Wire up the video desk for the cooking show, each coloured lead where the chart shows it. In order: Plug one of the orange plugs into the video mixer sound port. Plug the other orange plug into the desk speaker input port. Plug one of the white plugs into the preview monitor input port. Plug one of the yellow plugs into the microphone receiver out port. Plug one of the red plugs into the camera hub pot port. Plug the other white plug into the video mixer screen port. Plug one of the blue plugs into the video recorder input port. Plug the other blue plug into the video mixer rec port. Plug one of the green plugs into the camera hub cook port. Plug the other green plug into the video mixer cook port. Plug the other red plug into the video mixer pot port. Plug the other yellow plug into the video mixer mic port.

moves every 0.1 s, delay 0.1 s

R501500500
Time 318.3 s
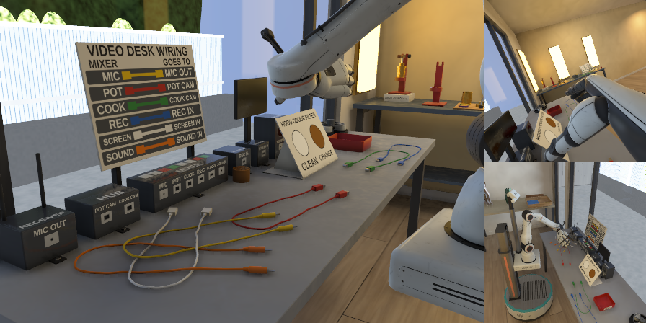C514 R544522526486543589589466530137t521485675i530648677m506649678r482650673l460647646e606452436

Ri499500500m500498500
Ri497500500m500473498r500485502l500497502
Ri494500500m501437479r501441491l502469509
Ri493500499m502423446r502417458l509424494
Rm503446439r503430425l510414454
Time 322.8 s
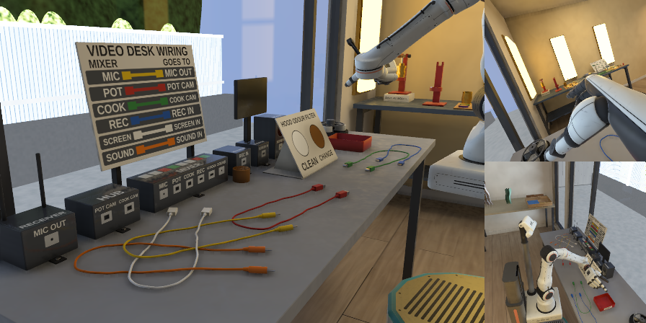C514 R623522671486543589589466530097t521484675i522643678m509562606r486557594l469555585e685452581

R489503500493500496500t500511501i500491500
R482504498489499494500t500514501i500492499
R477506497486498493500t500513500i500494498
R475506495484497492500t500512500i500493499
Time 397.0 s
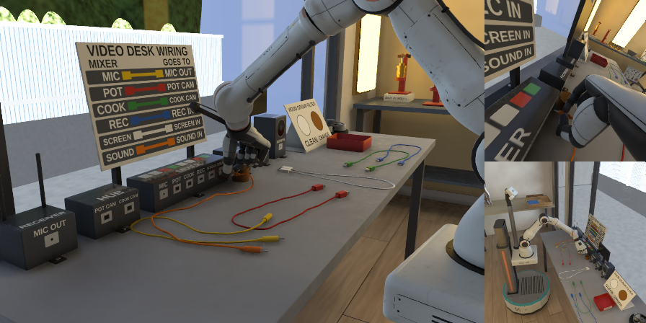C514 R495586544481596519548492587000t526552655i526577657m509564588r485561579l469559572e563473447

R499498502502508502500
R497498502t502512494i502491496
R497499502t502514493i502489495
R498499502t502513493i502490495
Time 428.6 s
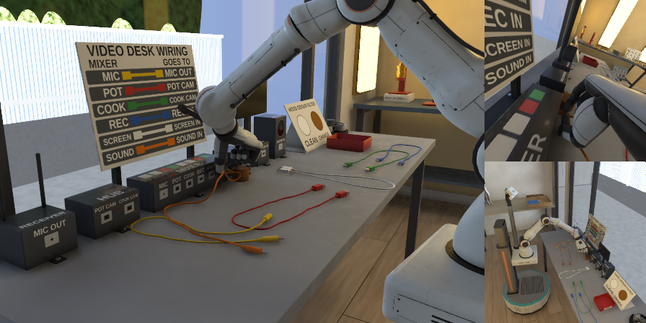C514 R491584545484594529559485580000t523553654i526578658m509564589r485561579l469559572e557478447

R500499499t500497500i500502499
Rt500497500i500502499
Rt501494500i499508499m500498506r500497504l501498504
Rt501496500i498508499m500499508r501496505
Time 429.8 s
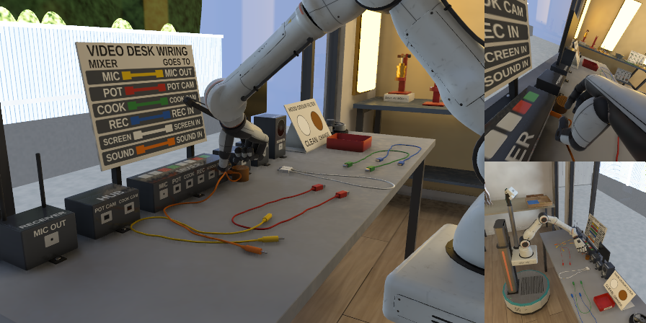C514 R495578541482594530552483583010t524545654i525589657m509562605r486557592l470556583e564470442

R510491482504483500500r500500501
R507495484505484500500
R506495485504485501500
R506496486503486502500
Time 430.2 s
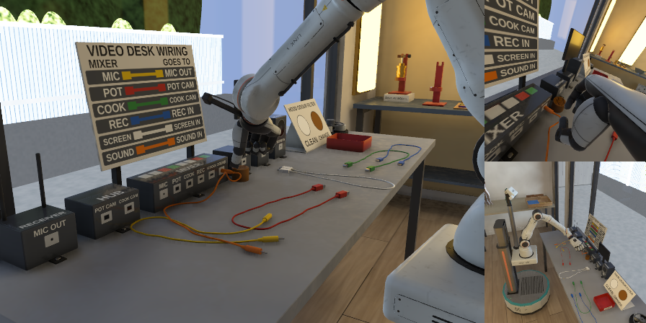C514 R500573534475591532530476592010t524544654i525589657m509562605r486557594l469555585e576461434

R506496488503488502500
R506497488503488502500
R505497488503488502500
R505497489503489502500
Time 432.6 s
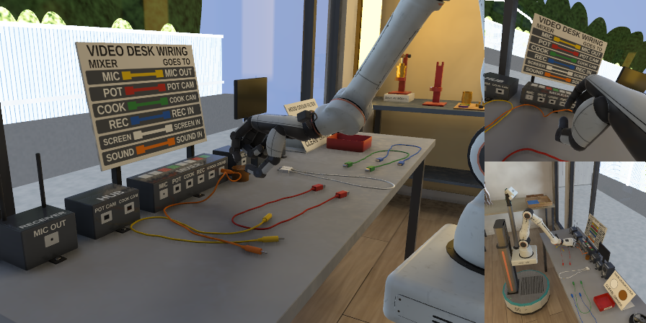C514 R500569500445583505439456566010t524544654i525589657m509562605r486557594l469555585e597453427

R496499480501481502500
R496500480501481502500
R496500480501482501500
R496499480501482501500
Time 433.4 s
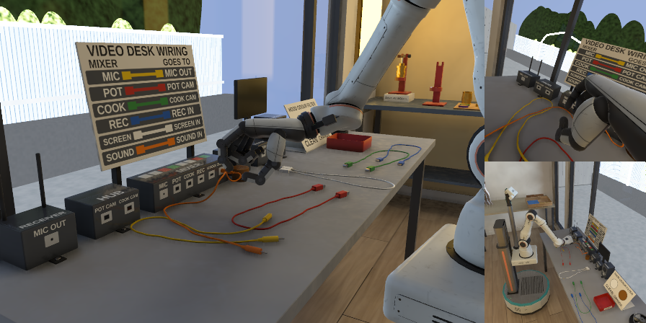C514 R497570481449583478414454523010t524544654i525589657m509562605r486557594l469556585e594456435

R497502483498483494500
R497502483498483494500
R498502483499483493500
R498501483500483493500
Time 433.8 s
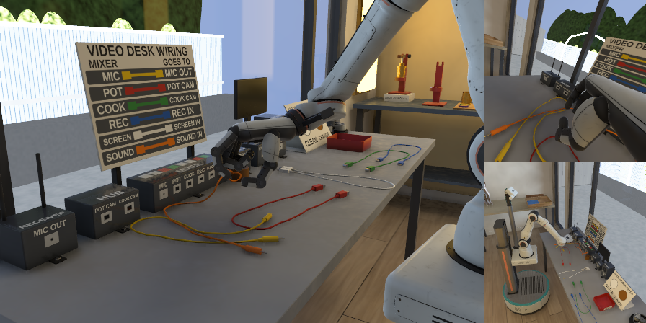C514 R496571472464587465407462500010t524544654i525589657m509562605r486557594l469556585e590458439

R498501483501484493500
R497502483501484493500
R497502482501483493500
R498502482501483493500
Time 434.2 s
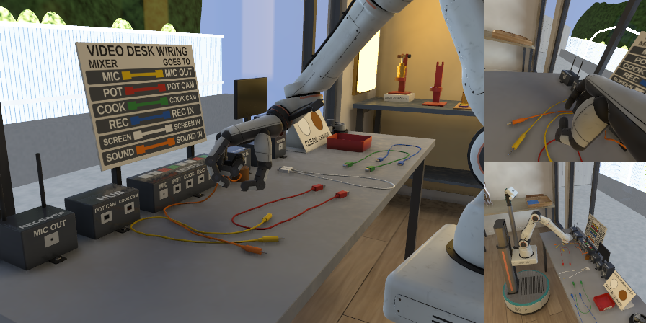C514 R496572465484590460407473476010t524544654i525589657m509562605r486557594l469556585e584461442

R499502482502484493500
R499502482503484494500
R498502482503483494500
R498503482503483494500
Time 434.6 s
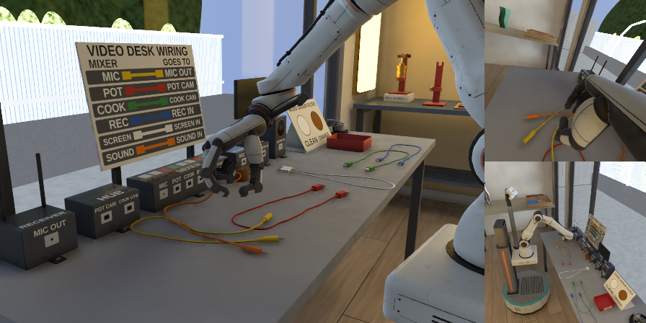C514 R497574457504592461413484453010t524544654i525589657m509562605r486557594l469556585e578463442

R499504481503484494500
R500507481504484495500
R500511481504483496500
R501514483502484497500
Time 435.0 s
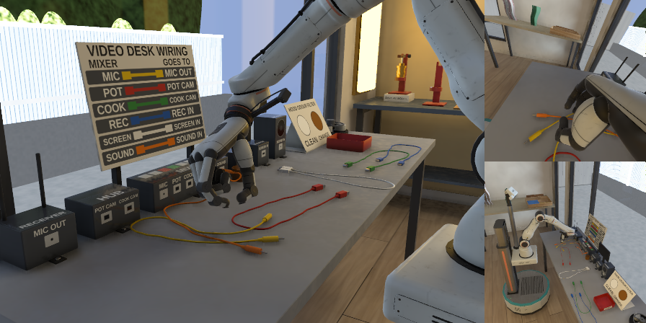C514 R497576450522593470427495432010t524544654i525589657m509562605r486557594l469556585e571466441

R501515486501487498500
R502514489501490499500
R502511492501492500500
R502506496
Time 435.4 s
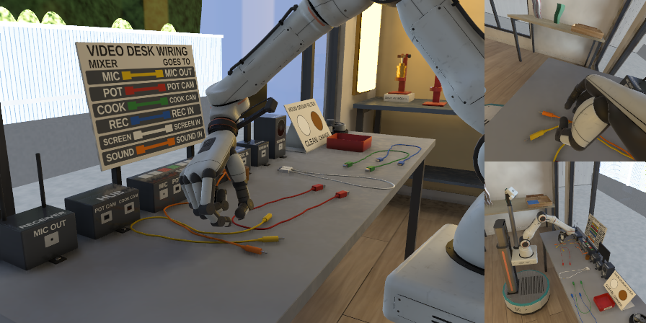C514 R497583444531593478443500418010t524544654i525589657m509562605r486557594l469556585e564470441

hold
hold
R506502496500499500500
R512506491500497500500
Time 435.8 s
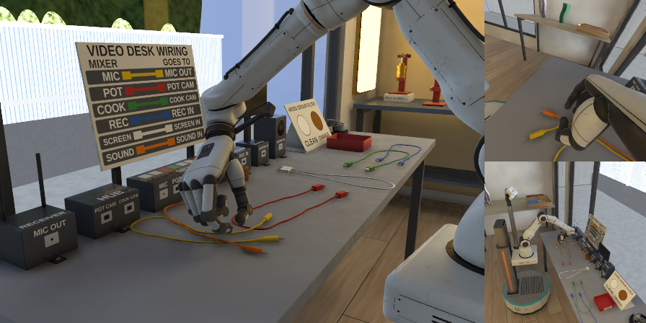C514 R497585443532593480446500416010t524544654i525589657m509562605r486557594l469556585e562471441

R515509487500497500500
R515511487500497501500
R512514490
R508514495500499500500
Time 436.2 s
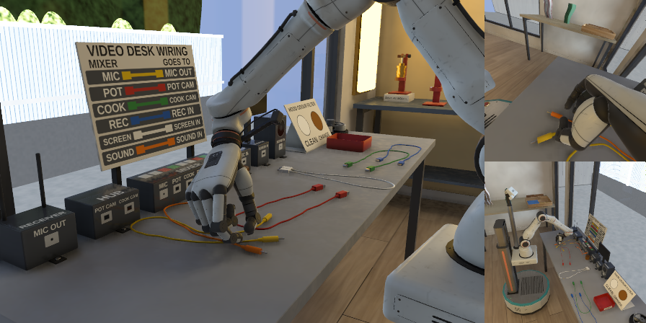C514 R503589438532593481450500414010t524544654i525589657m509562605r486557594l469556585e563469439

R504511498
R502508499
hold
hold
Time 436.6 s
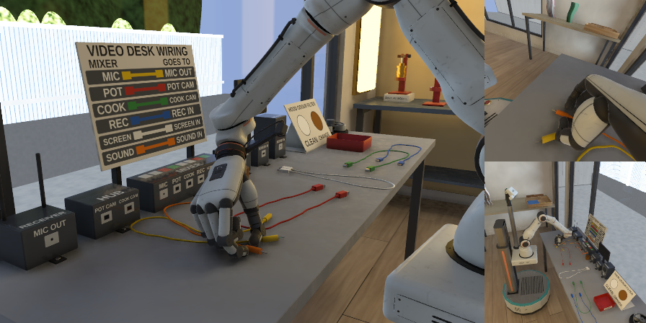C514 R505594437533593482450500413010t524544654i525589657m509562605r486557594l469556585e562470439

hold
Ri500499500
Rt500504500i501495500
hold
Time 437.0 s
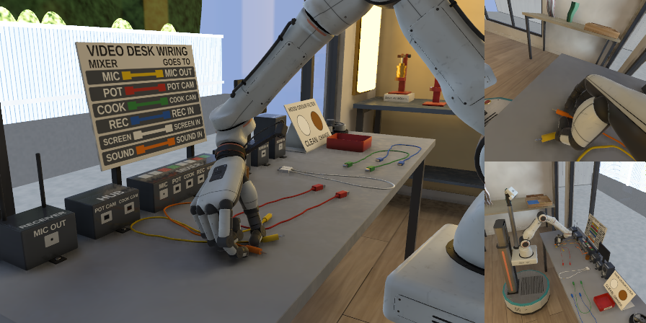C514 R505594437533593482450500413010t525545654i525589657m509562605r486557594l469556585e562470439

Ri500495500
Rt499503500i500495500
Ri500495500
Rt500503500i501495500
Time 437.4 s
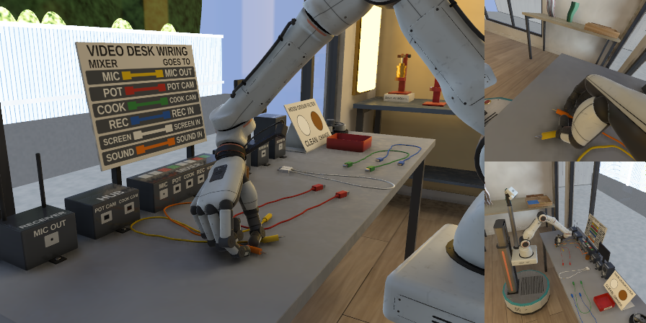C514 R505594437533593482450500413003t525549654i526583656m509562605r486557594l469556585e562470439

Rt500503500i501495500
Rt500499500i499500500
Rt501506497i501494496m500500498r500501498l501500498
Rt502513493i503487492m500499495r500500496l501501496
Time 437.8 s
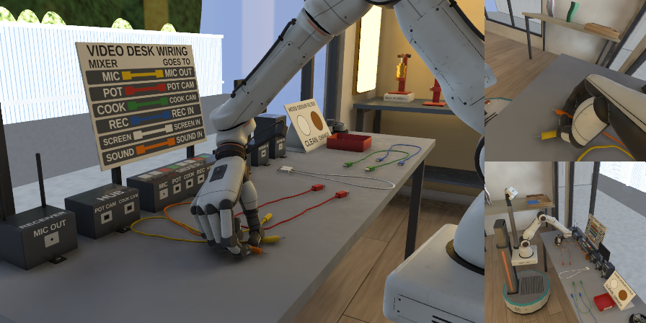C514 R505594437533593482450500413000t525551654i526579657m509562605r486557594l469556585e562470439

Rt502519491i503483490r500500496
Ri503484491m500500495r500500496l501501496
Rt501515494i498487493m500500496r500500496l501501497
Rt502515493i497487493m500500496r500500496l501501497
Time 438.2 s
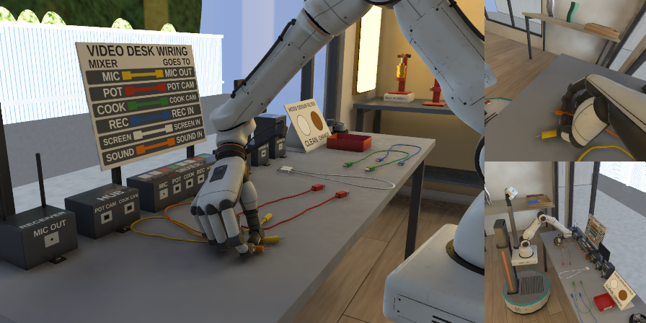C514 R505594437533593482450500413000t524552654i532577656m509561599r486557590l470557580e562470439

Rt503517492i503484491m500500496r500501496l500501497
Rt504519491i504482490m500500496r500501496l500500497
Rm500500496r500501496l500501497
Rt504520490i500481489m500501496r500501496l500501497
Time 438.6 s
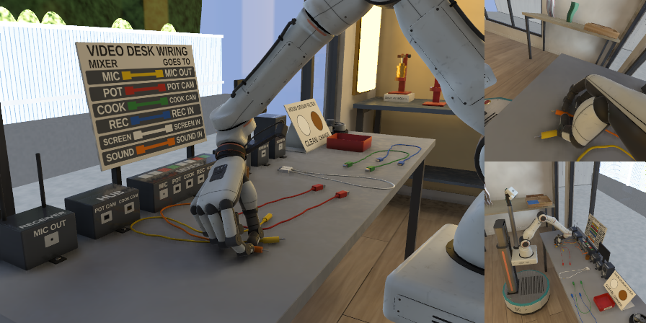C514 R505594437532593482450500413000t524552654i530577656m509562594r486558584l470558576e562470439

Rt504520490l500501497
Rm500502498r499502498l500501498
R501493500
R501482501500501500500
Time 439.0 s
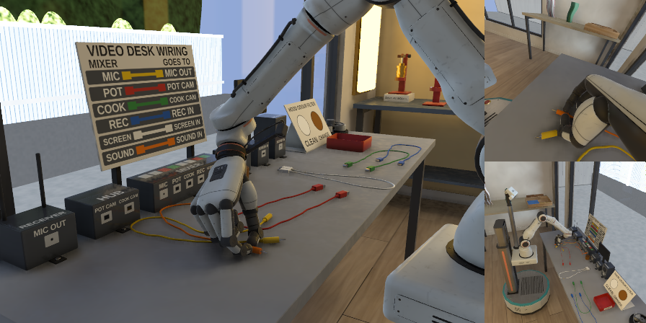C514 R505594437532593482450500413000t523553654i526577657m509563590r486559580l469559573e562470439

R501473504500505500500t503518491i503483490m500500499r500502499
R501469507500510500500t503513494i503487493m500501498r500502498l500501499
R502472512500514500500t502511495i501489494
R502475516499516500500t502513494i499488493
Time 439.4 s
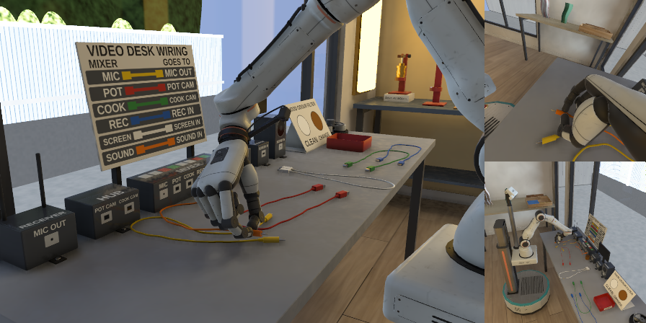C514 R505584438531593480444500417000t524553655i529577657m510564589r486561579l469560572e568466437

R502479519499517499500t503515492i501486492m500500501l501499500
R503482521500517499500t504518491i504484490m500499501r499500500
R503483522500517500500t504519490i504482489
R503484523500517500500t504521489i504481488l500500501
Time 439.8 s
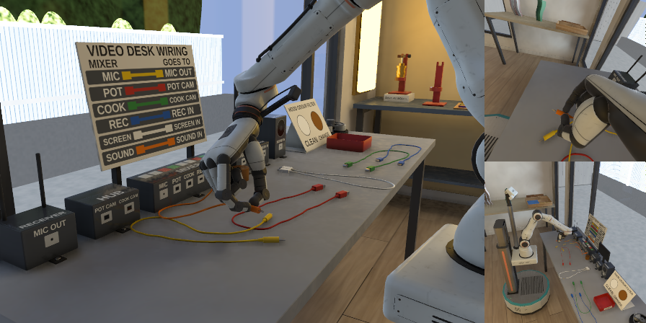C514 R505575446525593472425500434000t523552655i526577657m510564588r486561579l469560571e577461436

R503486524500517500500
R502487525500517500500
R503488525500517500500t503520489
R503488524500517500500
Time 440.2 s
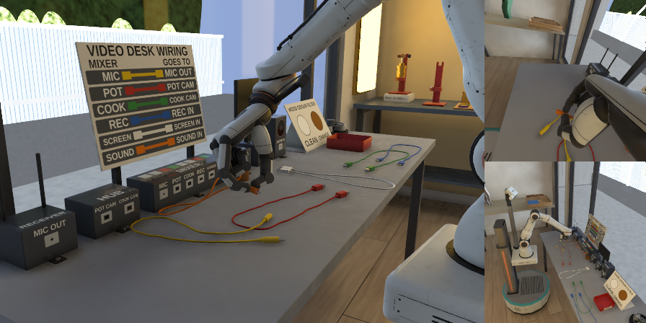C514 R505569456517592465410500456000t524553655i527577657m510564589r485561579l468560572e584459436

R503488523500517500500
R503487524500517500500
R503487525500517500500
R504488524501517500500
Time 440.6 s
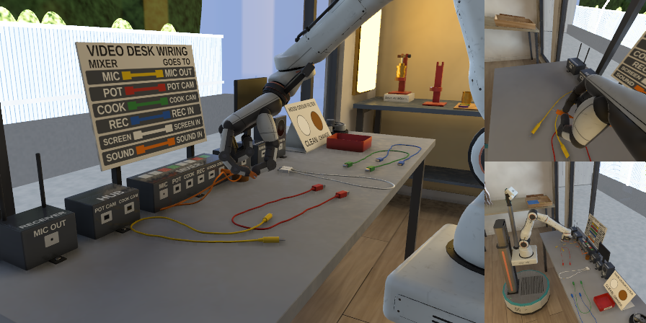C514 R506564466507592461402499481000t524553655i527577657m510564589r485561579l468560572e589457434

R506490524501517500500
R508492524500517500500
R509495521500515500500
R510498516501512500500
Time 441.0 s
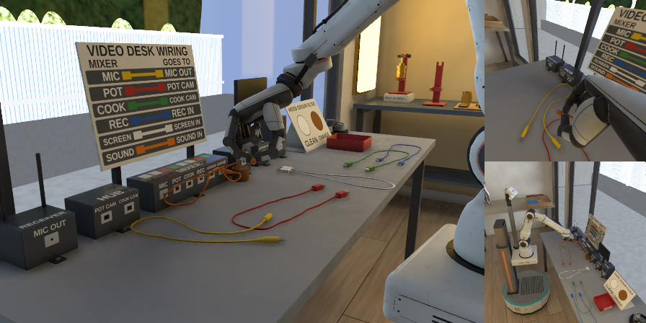C514 R507560477496591460400499508000t524553655i527577657m510564589r485561579l468560572e594455432

R508500509501507500500
R503500503
hold
Rt502516492i503485491l501500499
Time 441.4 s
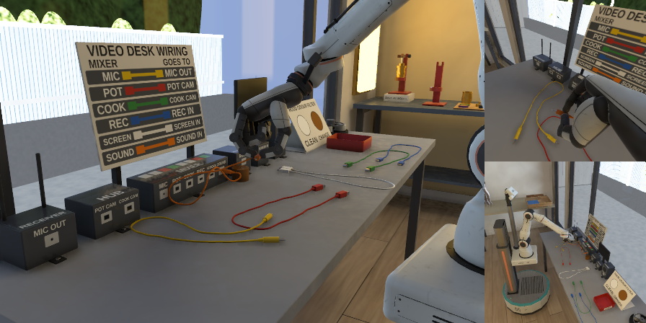C514 R510559482491591461402499520000t524553655i527577657m510564589r485561579l468560572e597454430

Rt501511495i502489494m500501499r500501498
Rt500509495i500491494r500501499
R501499500t501510495i498492495
Ri500491495m500500501r500500501l501500501 B501496500
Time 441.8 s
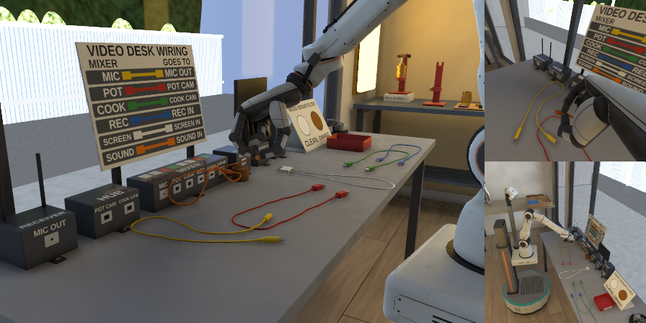C514 R509559482491592461402499519000t523552655i528577657m510565588r485562578l468560571e597454430

Rm500499501 B502489500
B503479500
B504469500
B506460500
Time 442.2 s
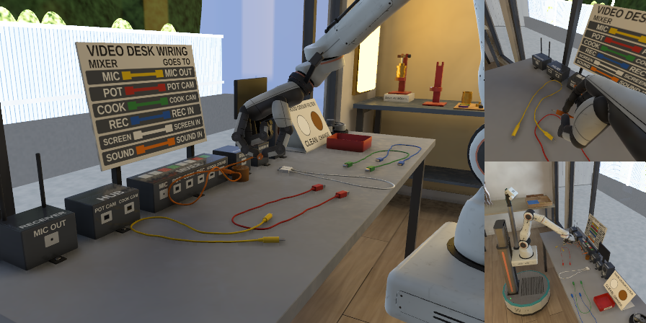C514 R512559486492592461402499519000t522552655i527577657m510564589r486561579l469560572e599454434

B507453500
B508446499
B509440499
B510436500
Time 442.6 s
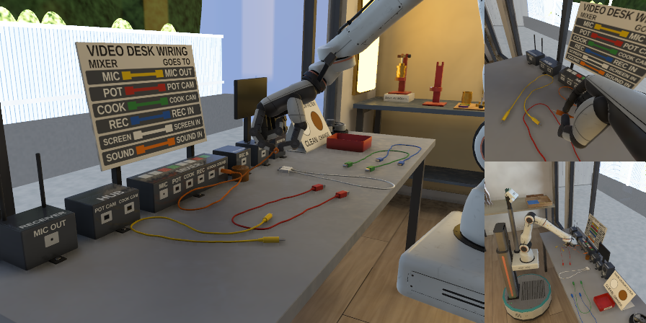C514 R523559502492592461402499519000t522552655i527577657m510564589r486561579l469560572e610454451

B510434500
B510433499
B510433499
B510433500
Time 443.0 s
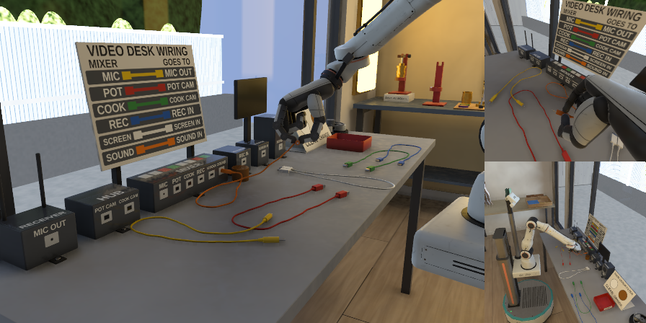C514 R539559527491592461402499520000t522552655i527577657m510564589r486561579l469560572e626454475

B510437500
B509442500
B508446500
B507453499
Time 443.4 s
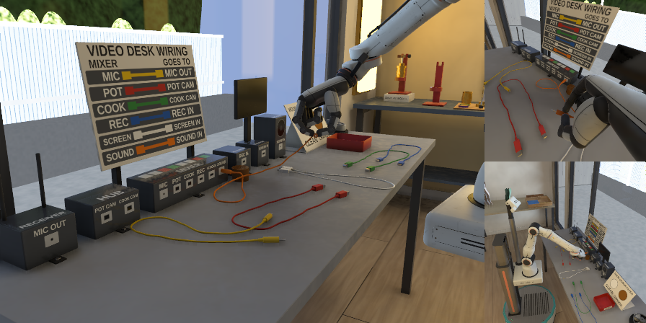C514 R555559550491592461402499520000t522552655i527577657m510564589r486561579l469560572e642454498

B506461499
B504470500
B503479500
B502489500
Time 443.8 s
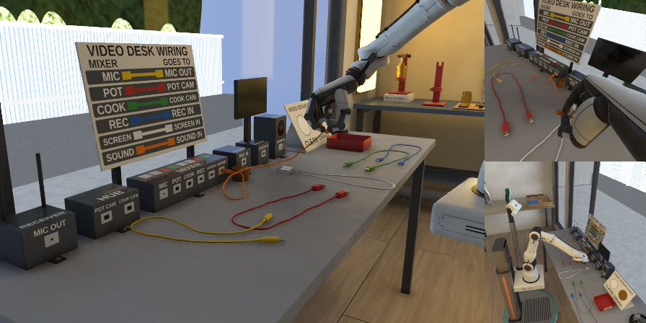C514 R565559565491592461402499520000t522552655i527577657m510564589r486561579l469560572e651454513

hold
hold
hold
hold
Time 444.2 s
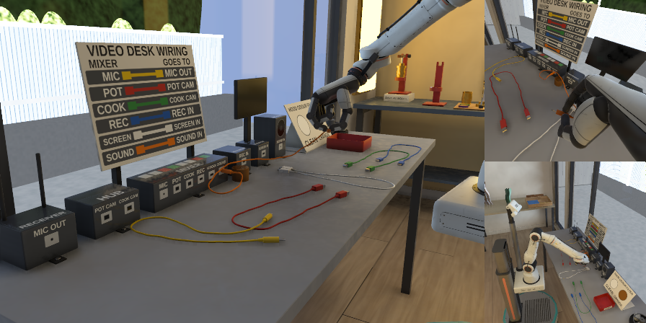C514 R566559568491592461402499520000t522552655i527577657m510564589r486561579l469560572e653454515

hold
hold
R509506501
R517513502500501500500
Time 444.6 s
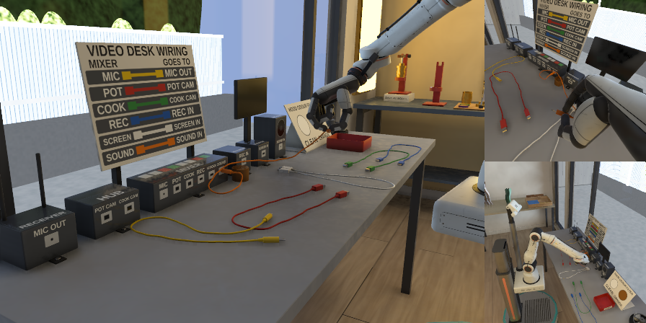C514 R566559568491592461402499520000t522552655i527577657m510564589r486561579l469560572e653454515

R522517504500507500500
R523517505500512500500
R521516506500515500500i501489494
R517516508500517499500t502513494i502487493
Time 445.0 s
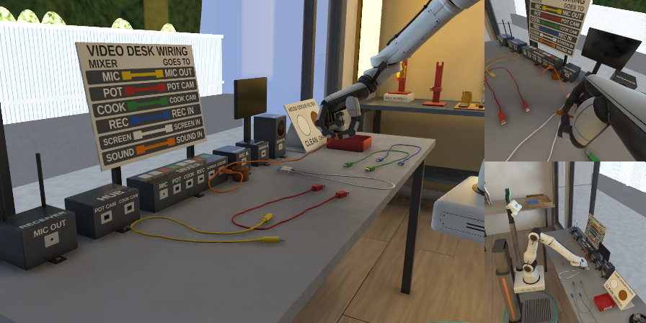C514 R574566569487591462404499529000t522552655i527577657m510564589r486561579l469560572e655454514

R513515511500517499500t502515493i503485491
R510514514501517499500t502517491i503483489
R505511517501517499500t502518490i502482488
R501509519501517500500t503520489i500481487
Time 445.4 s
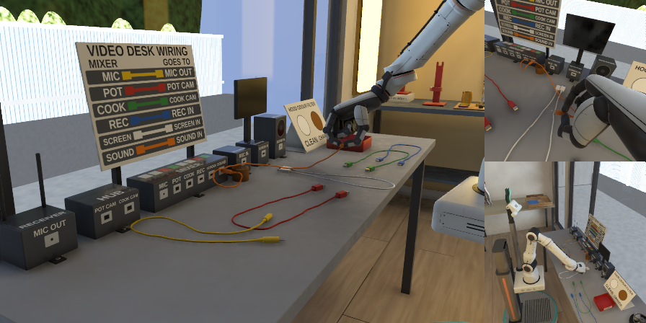C514 R579573574478591465415499552000t523553655i530577658m510564589r486561579l469560572e658453512

R497506520501518500500
R494504520501518499500
R491502519501518499500
R489501518501517500500
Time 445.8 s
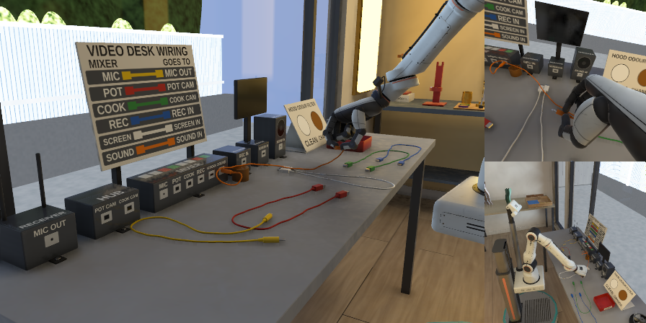C514 R578577584470591472432500573000t522553655i527577657m510564589r486561579l469560572e657453512

R488500519501518500500
R488500519501517500500
R488499519501517500500
R488499519501518500500
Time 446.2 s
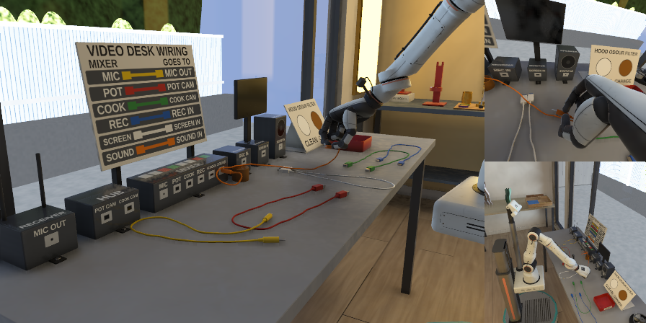C514 R573577592464591480452500588000t522553655i527577657m510564589r486561579l469560572e655453513

R487499518501518500500
R487499518501518500500
R487498519501518500500
R487498519501517500500
